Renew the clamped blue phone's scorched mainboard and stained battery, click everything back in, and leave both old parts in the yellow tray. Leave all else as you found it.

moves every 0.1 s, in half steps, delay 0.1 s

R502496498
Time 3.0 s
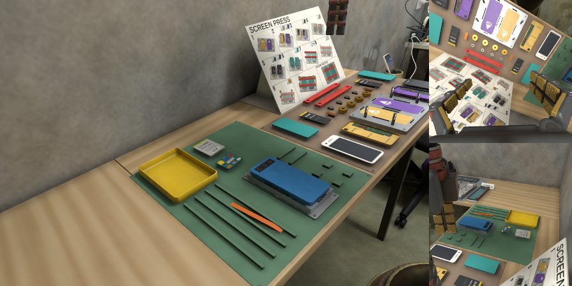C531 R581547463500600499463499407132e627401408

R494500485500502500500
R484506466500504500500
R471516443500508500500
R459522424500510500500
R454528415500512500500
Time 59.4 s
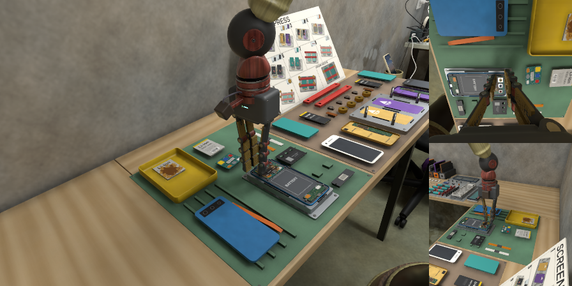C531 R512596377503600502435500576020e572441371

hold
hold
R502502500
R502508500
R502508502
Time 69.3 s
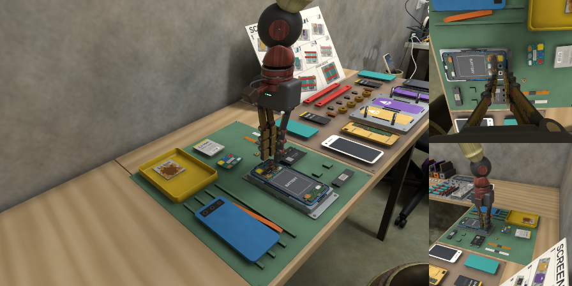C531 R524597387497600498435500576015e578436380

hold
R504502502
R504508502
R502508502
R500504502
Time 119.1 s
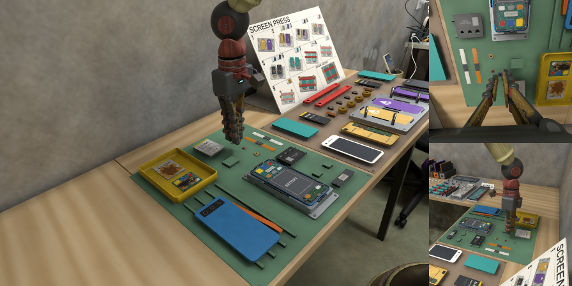C531 R506595405499600500423500436011e572443387

R547496414498498498500
R540498423
R532504442
R522508461
R512510481
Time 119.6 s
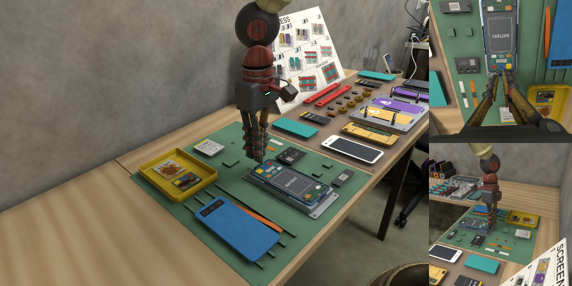C531 R516595385500600500424500435011e574438377

R506510495
R502506502
R502504502500500500504
hold
hold
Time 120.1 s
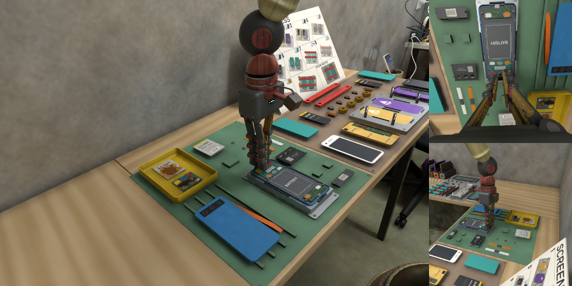C531 R516598384500600500424500435011e573440377

hold
hold
hold
hold
hold
R504492500
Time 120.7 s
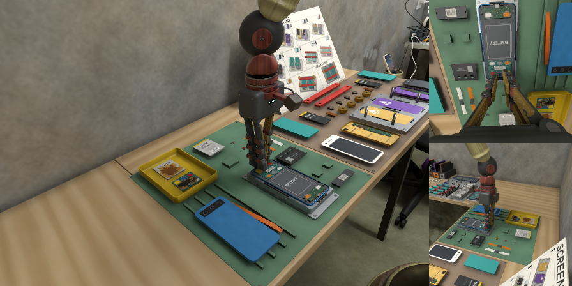C531 R516598384500600500424500435015e573440377

R502486498
R498486486496500504500
R495490476495500509500
R498498482495500507500
R499500494
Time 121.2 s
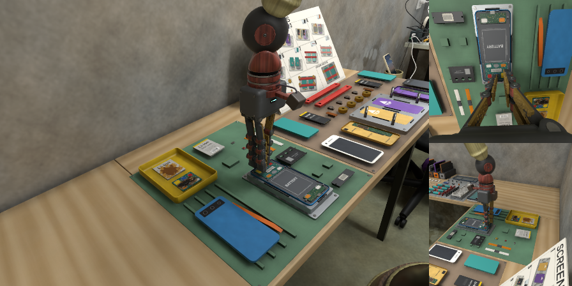C531 R516597380497600497424496435015e575438375

R502502502
R502504502
R504504500
R504506500
hold
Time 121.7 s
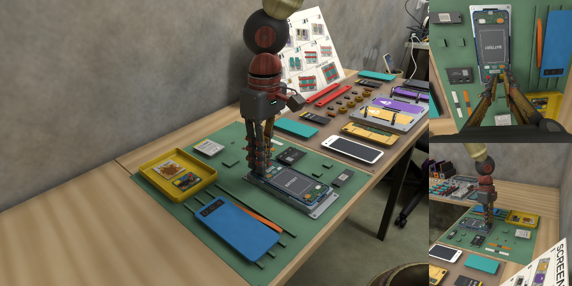C531 R516597380496600497424495435015e574439376

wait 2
R502500502
R502496502
R502490502
R500486504500500500503
R495482523
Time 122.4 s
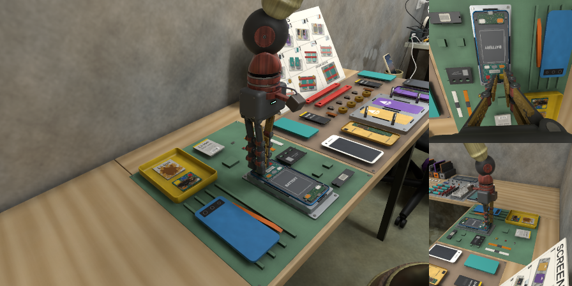C531 R515597380497600497424495435015e574438376

R487484548
R479488577502500498500
R475496595
R471504602504500498500
R469508602
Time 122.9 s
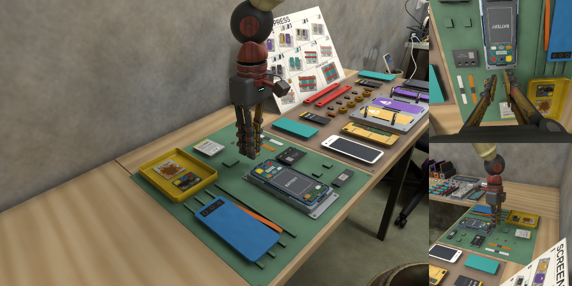C531 R510595397498600497424497435018e573442386

R472514594504500498500
R477516583
R483520562
R489518544
R496510521
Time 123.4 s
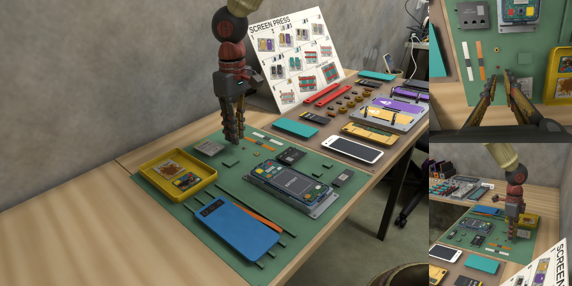C531 R503600418500600499424499435018e569452397

hold
R502496500
R504498500502500500500
hold
hold
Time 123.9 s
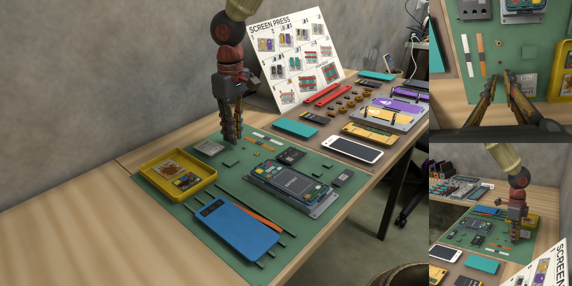C531 R503601420500600500424500435018e569452397

R502508502
R504516502500502500500
R504516502
R502508502
hold
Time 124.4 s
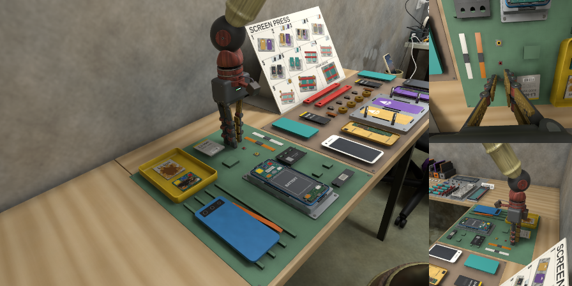C531 R503604420500600500423500436018e568455397

hold
hold
R502500500500500500491
hold
hold
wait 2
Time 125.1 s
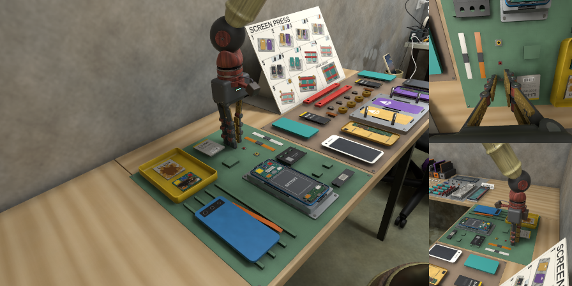C531 R503604420500600500423500436016e568455397

R504500502
R504496502
R504492502
R504484502
R504476500
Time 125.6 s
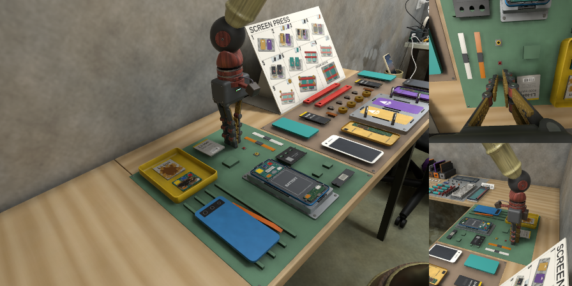C531 R503604420500600500423500436011e569454397

R502478500
hold
hold
hold
R512486481
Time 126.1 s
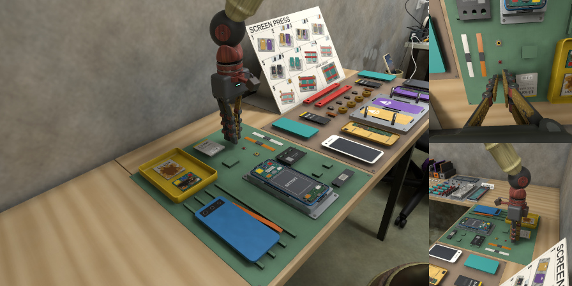C531 R503601420500600500423500436011e569453397

R523476457
R535468434
R541468419
R542476411
R544488410
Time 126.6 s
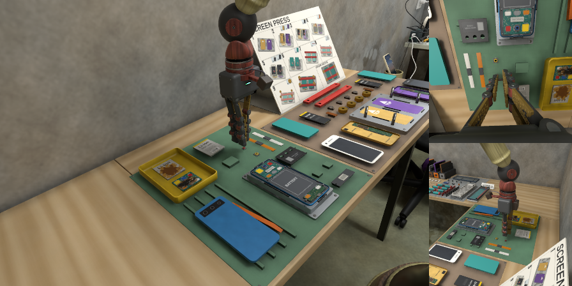C531 R510596405500600500423500436011e573441387

R544494412498498500500
R543492415
R539494419
R536500427
R528506446
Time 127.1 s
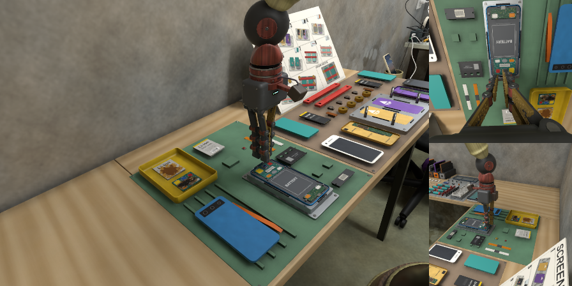C531 R520595383499600500424500435011e577435374

R520508464
R510508483
R506508495
R502506502
R502504502500500500504
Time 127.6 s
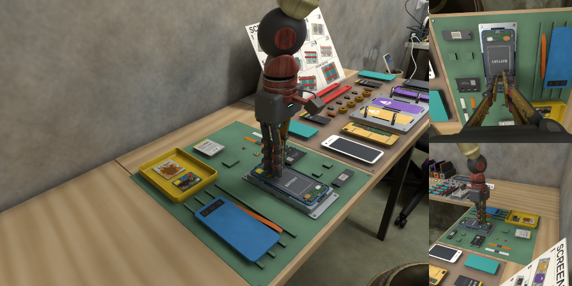C531 R523597376500600500424500435011e576437372

Re484508504
hold
hold
hold
hold
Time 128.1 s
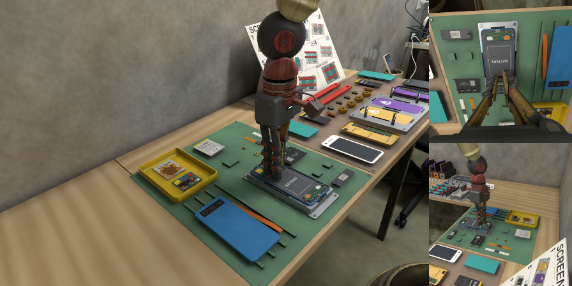C531 R523598376500600500424500435015e575437372

hold
hold
R502492502
R500486500498500500500
R490488497496500504500
R481494496495500507500
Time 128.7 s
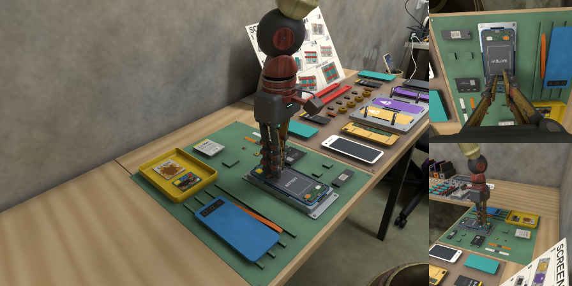C531 R522597375499600499424498435015e576436372

R486500498
R494502499498500502500
R502504500
R504502500
R504504502
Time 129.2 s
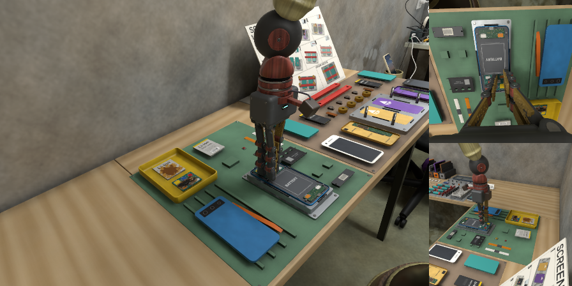C531 R520598375497600497424496435015e575437372

R504506502
R504506502
R504506500
hold
hold
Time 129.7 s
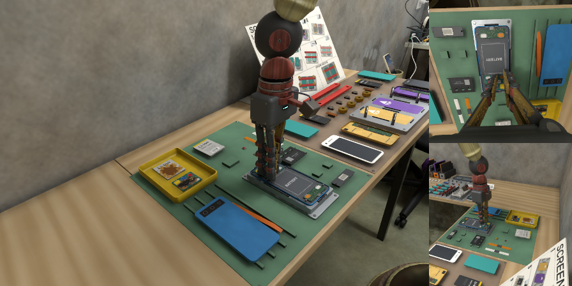C531 R520598375497600498424496435015e575437372

R502500500498500500500
R502494500
R502490502
R500486504
R497482525
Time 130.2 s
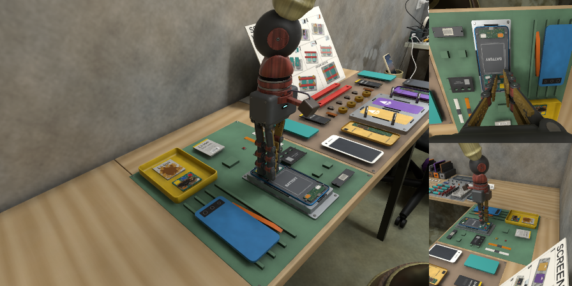C531 R520597375497600497424496435015e575436373

R489482548500500500500
R480488575502500498500
R472496594
R469500602504500498500
R471502602
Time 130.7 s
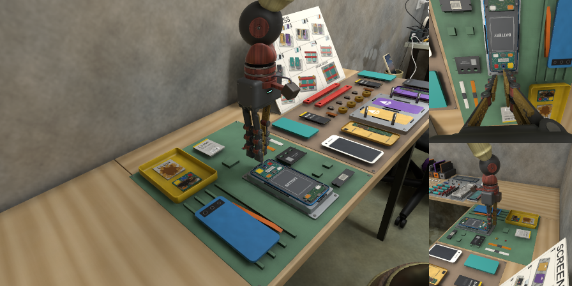C531 R514595394499600498424498435015e574439384

R472508594504500498500
R479520581
R483524560
R491522541
R497510523
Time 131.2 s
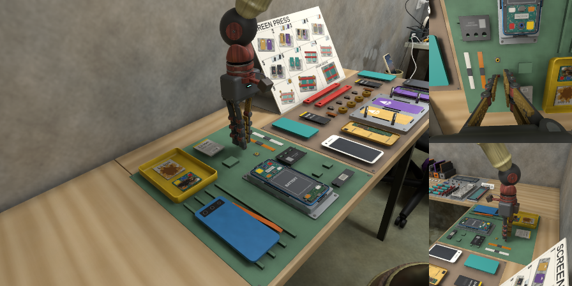C531 R508601413500600499424499435015e571448394

R501500508
hold
R502496498502500500500
R502498500
hold
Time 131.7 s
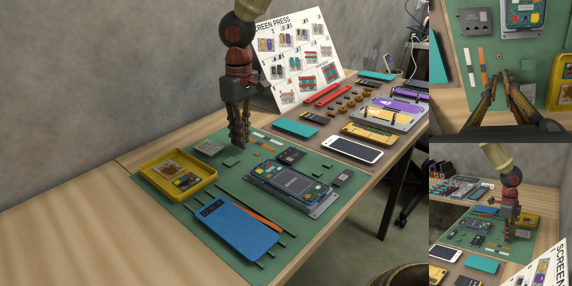C531 R507601414500600500424500435015e570449394

hold
R502504502
R502512502500498500500
R502514502
R500510500
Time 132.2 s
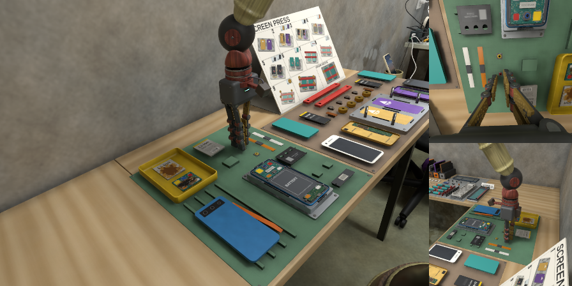C531 R507604414500600500424500434015e569451395

R502504500
hold
R504500500500500502494
hold
hold
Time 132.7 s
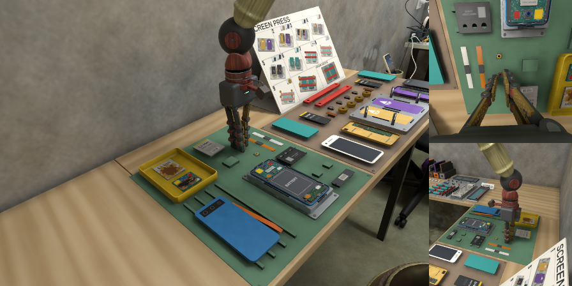C531 R507604414500600500425500434015e569451395

hold
hold
hold
R504498502
R504494502
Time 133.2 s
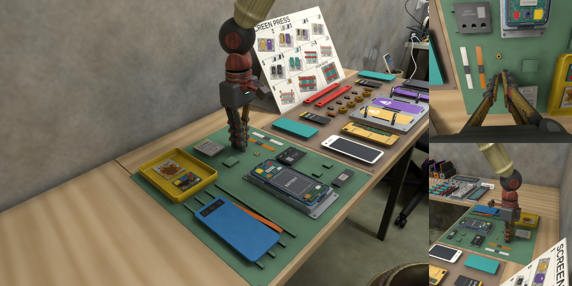C531 R507605414500600500424500434009e569451394

R504488502
R502480502
R502476502
hold
R502492500
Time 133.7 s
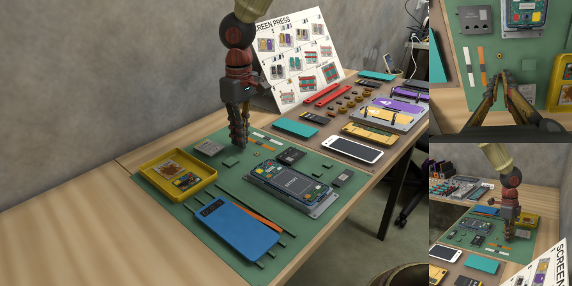C531 R507601414499600500425500434009e571449394

hold
hold
R509488491500520500500
R516480480498544500500
R522476467498558500500
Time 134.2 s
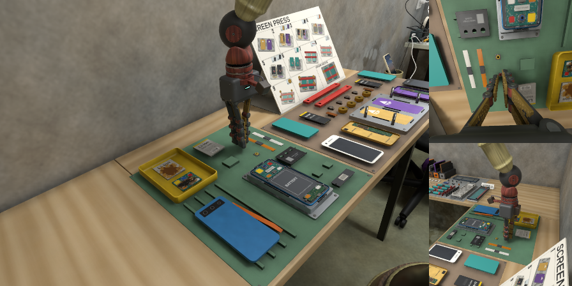C531 R508600412500600500416500446009e571447393

R528478459500564500500
R529480454500568500500
R527480455498570500500
R527484457498570498500
R529490454498568498500
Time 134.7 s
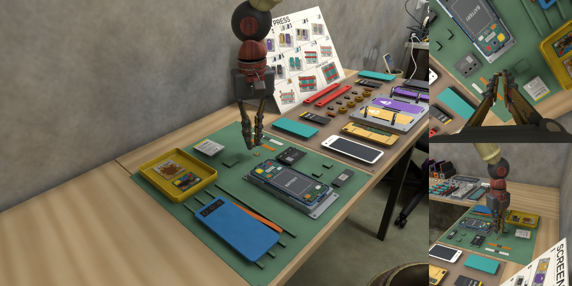C531 R515595401500600500400500505009e575439386

R529494454500568500500
R529494456500568500500
R526496459498566500500
R524500463498562500500
R517504474498556500500
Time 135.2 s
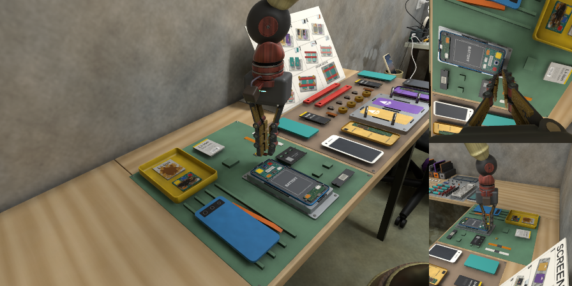C531 R522595389500600500420500560009e577436380

R514506482498546500500
R509508491500526500500
R504508498500508500500
R502506500
R502504502500500500504
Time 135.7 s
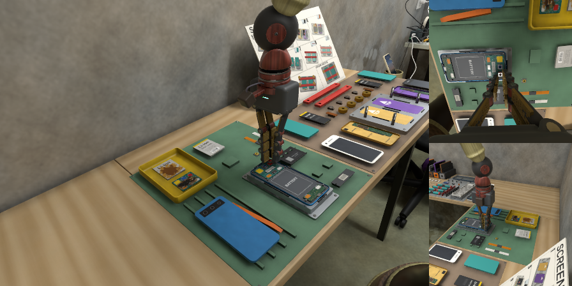C531 R523598387500600500435500576009e576437379

hold
hold
hold
hold
hold
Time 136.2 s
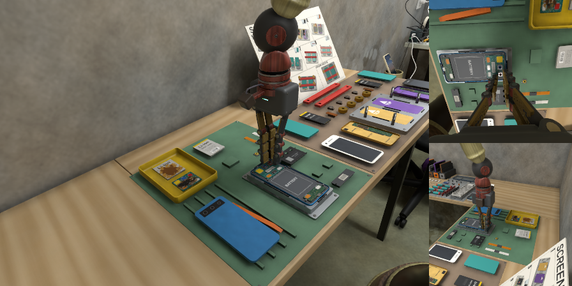C531 R523598387500600500435500576013e576437379

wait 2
R502492502
R500486502
R488486503502500504500
R478492504507500505500
R484498504
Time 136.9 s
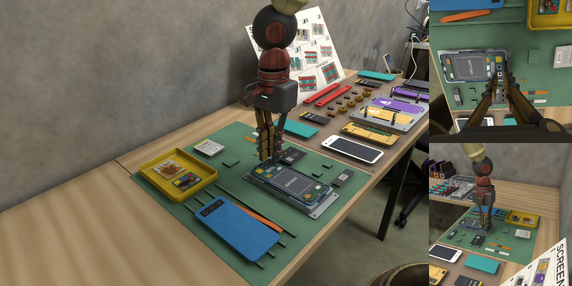C531 R521596387499600501435498576013e576436378

R496500502502500502500
R502502502
R504502502
R506504501
R506506501
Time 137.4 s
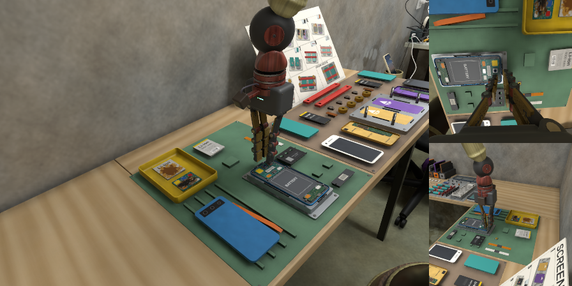C531 R520597387497600503435496576013e575437378

hold
hold
R504504502
hold
hold
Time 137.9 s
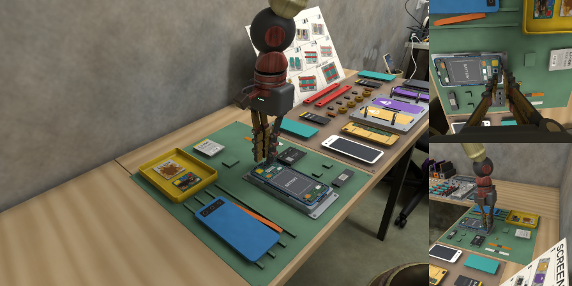C531 R520598387497600503435496576013e575438378

R502500502
R502494502
R502490502
R502486502500498502506
R503484506500480500500
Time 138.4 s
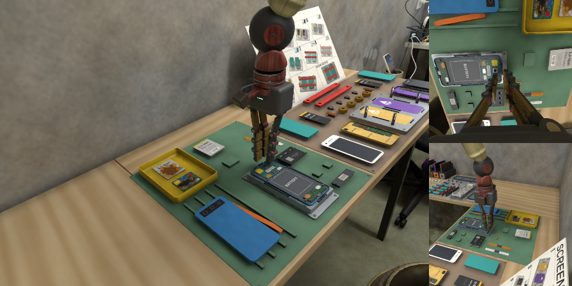C531 R519596388497600503435496576013e576437378

R503488512500458498500
R500494520502442498500
R499496524502436498500
R497496525500432498500
R499496524500432498500
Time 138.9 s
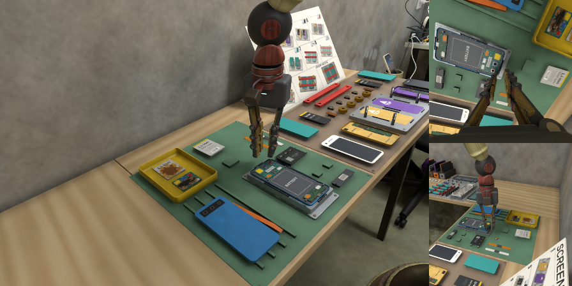C531 R519595392498600502406497535020e576436381

R499496526500432498500
R499496526500432498500
R499496526500432498500
R499498526500432498500
R499498522500434498500
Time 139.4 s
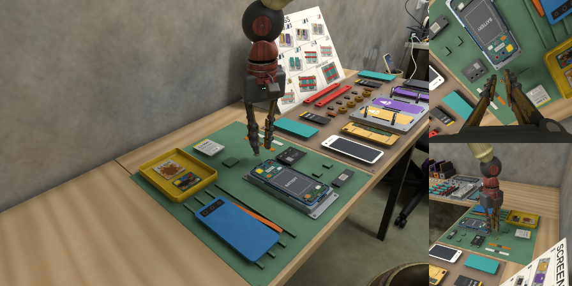C531 R518595399499600500403499474019e576438385

R500500520500438498500
R500518516500446500500
R501534512500454500500
R505530506500472500500
R500508502
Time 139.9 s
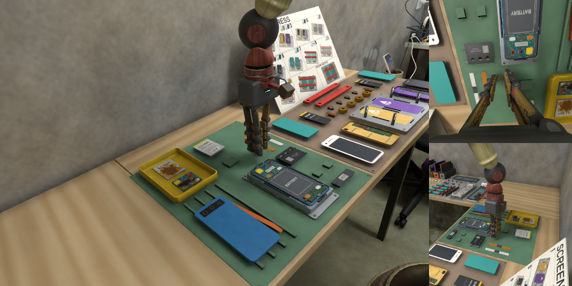C531 R518601402500600500424500435020e573443388

hold
hold
hold
hold
R502506502500504500500
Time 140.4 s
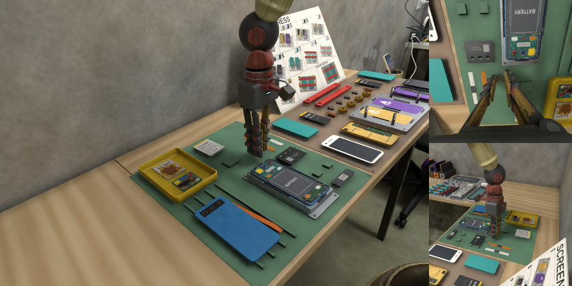C531 R518601402500600500424500435020e573443388

R502514504500508500500
R504516504
R502510502
hold
hold
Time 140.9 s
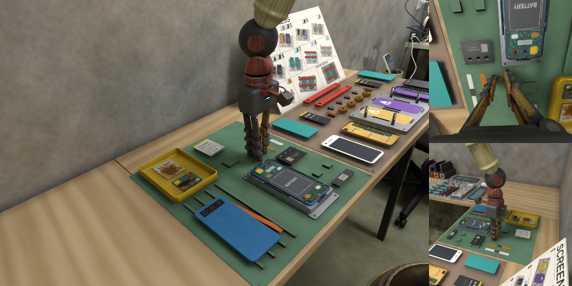C531 R518604403500600500422500438020e572445389

hold
R502500500500500500490
R502500500500500500490
R502500500500500500490
hold
R504500502500500500495
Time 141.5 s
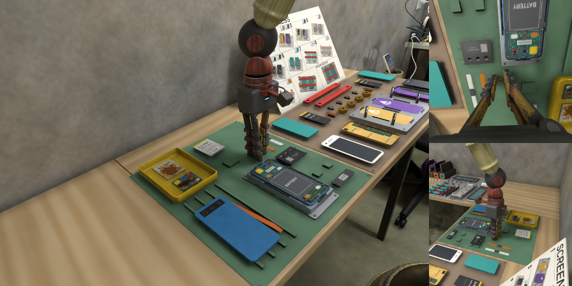C531 R517604403500600500422500438014e572445389

hold
R504496502
R504492502
R504484502
R502478500
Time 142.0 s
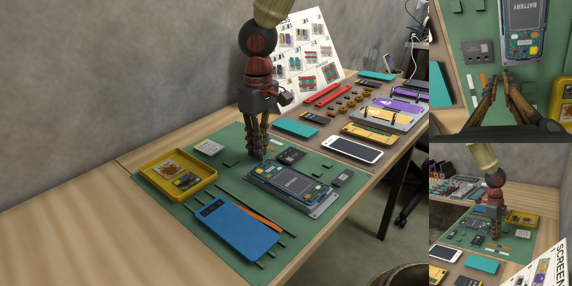C531 R518603403500600500422500438013e572445389

R502478500
hold
hold
hold
hold
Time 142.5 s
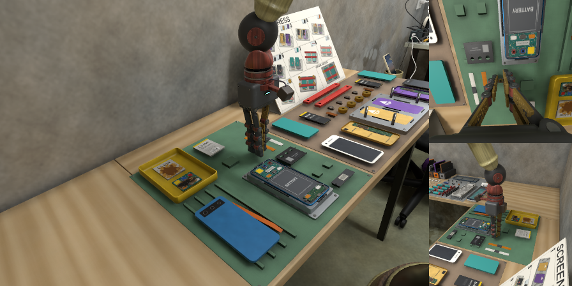C531 R518601403500600500422500438013e573443388

R501474492500520500500
R500456482500542500500
R497460470500556502500
R498484462500564500500
R493498458498568500500
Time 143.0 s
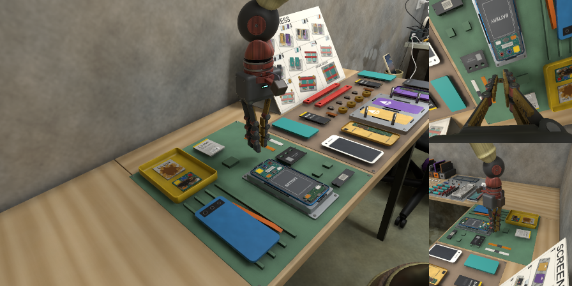C531 R517595397500600500405500470013e575438384

R490498461498568500500
R494498460500566500500
R495496460500566500500
R497496458498566502500
R495494460498566502500
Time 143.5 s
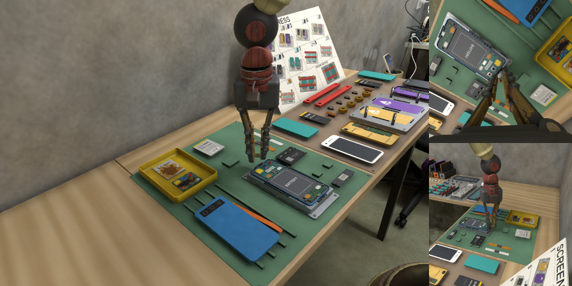C531 R514595386500600500405500530013e573438378

R496496464498564500500
R494496468498560500500
R497500476500554500500
R498504484500544500500
R501506492500526500500
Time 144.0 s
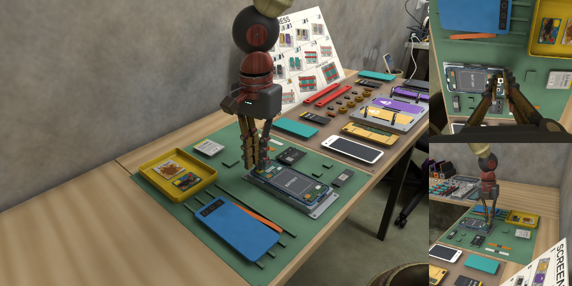C531 R513596378500600500432500573013e572439373

R504508498
R502506500
R502504502500500500504
hold
hold
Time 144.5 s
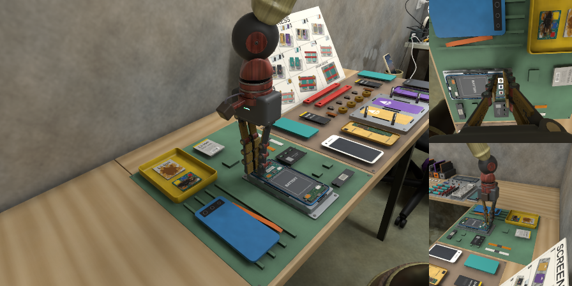C531 R513598378501600500435500576013e571441373

hold
hold
hold
hold
hold
R502490500
